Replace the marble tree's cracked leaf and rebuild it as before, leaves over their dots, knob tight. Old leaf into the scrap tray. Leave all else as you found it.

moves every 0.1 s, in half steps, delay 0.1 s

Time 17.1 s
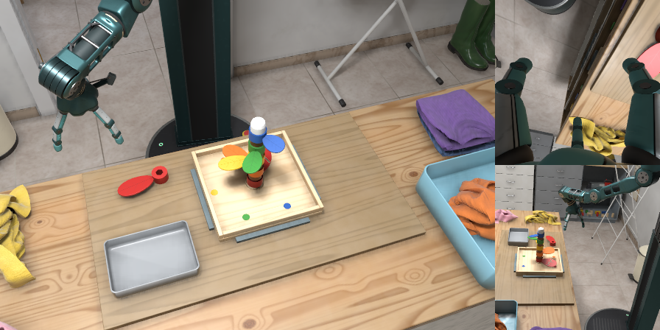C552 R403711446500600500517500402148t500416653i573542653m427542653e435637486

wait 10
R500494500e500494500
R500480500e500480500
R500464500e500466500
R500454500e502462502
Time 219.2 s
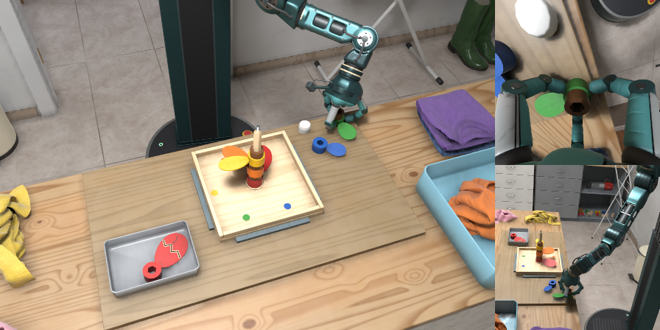C552 R566731477500600500556500583039t500472637i524514637m475514637e519658521

Rt500505500i495497500m505497500
Rt500501500i498499500m505497500
Rt500500499i498499498m503498498
Rt500502497i495497496m505497496
Rt500505497i492495495m507496495
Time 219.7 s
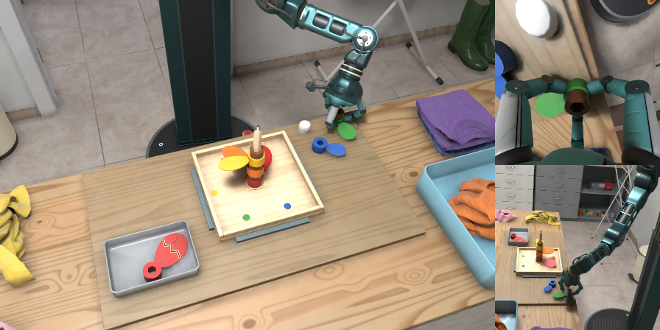C552 R566730477500600500556500583033t500474637i521512637m479512638e519658521

Ri493496496
Rt500504498
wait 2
R500496500
R500484500e500486500
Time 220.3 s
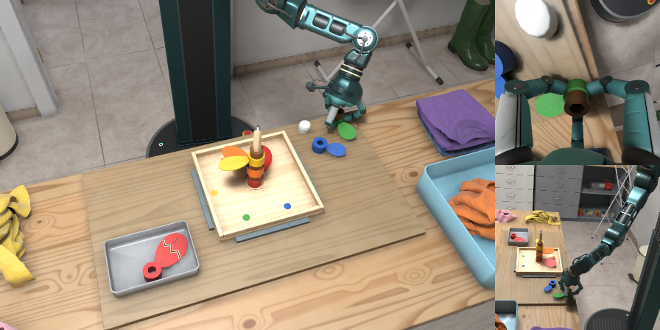C552 R566731477500600500556500583031t500475636i520512636m480512636e519658521

R500466500e498468500
R500452500e498460502
R498448502e496462502
R498452500e498460502
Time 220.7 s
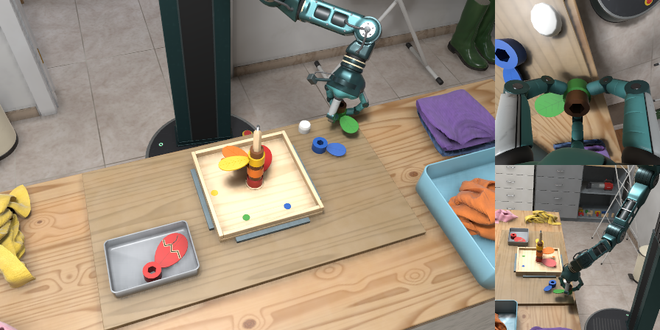C552 R566722477500600500556500583031t500475636i520512636m480512636e519653521

R500460500e500458500
R502462500e500458500
R502462500e500460500
R500470500e502458498
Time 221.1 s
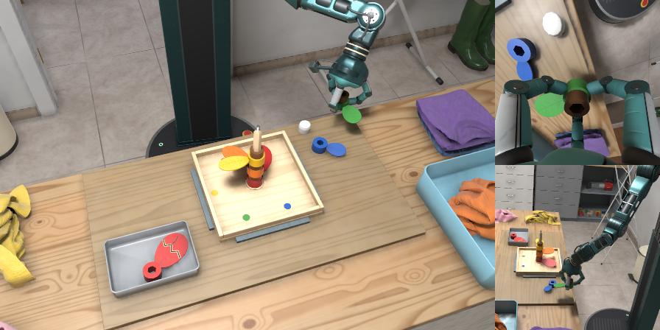C552 R566713477500600500556500583031t500475636i520512636m480512636e519644522

R498486500e502468498
hold
R500500500
hold
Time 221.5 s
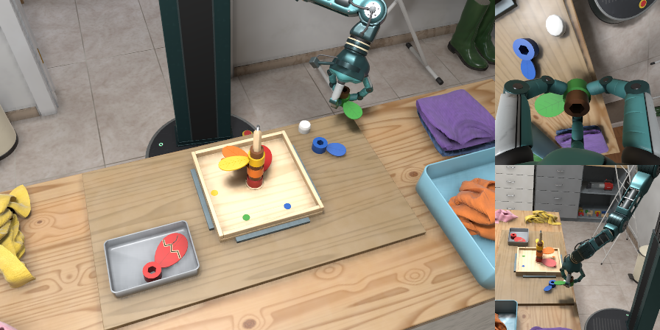C552 R566711477500600500556500583031t500475636i520512636m480512636e519638521

hold
R492482494500502500500
R483464483500506500500
R467452469500510500500
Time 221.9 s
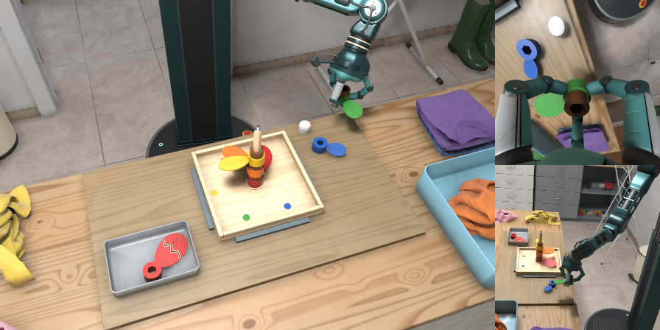C552 R565708476500600500557500582031t500475636i520512636m480512636e518639521

R453446456500514500500
R442444446500518500500
R438444440500522500500i494495497m506495496
R434446438500522502500i494495497m506495496
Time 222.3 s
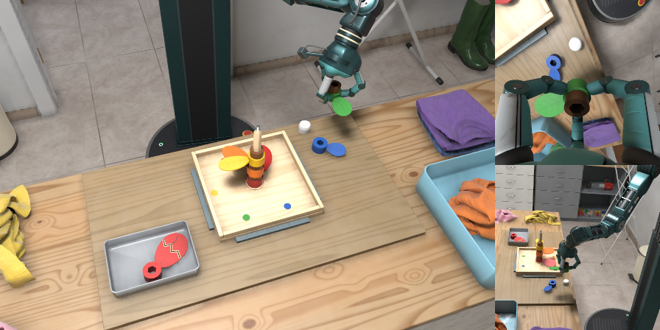C552 R555696466500600500566500575031t500475636i520512636m480512636e513641518

R436448438500522502500i494495497m506495496
R434450436500522502500i494495497m506495496
R434452436500522500500i494495497m506495496
R432454436500522500500i494495497m506495496
